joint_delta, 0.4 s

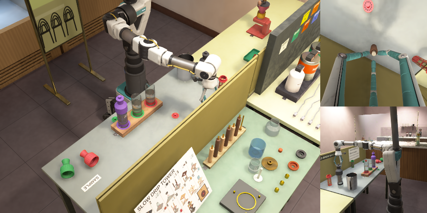R joints 103 16 -100 30 -80 91 104, 772 -162 130, 0 0 -100, 0 100 0, 29, tips 0 -21 199, 18 11 199, -18 10 200. Torso joints 266. Base. Camera 1488 -1327 1546, -46 50 -73, 74 67 -1

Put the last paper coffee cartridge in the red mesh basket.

R491503499509498489506497t500503500i498499500m503499500 B500500500
